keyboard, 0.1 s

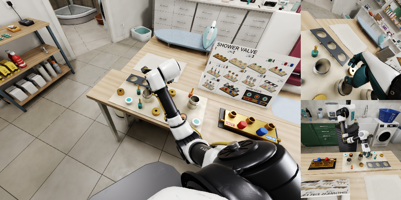R 80 510 509, 0 100 -1, 14 1 99, 36, tips 15 21 124, 24 72 126, 6 72 125, -10 40 66, -21 39 60. Base. Camera 630, 2 78 63, 100 -2 0

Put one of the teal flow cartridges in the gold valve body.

B 0 0 2.4
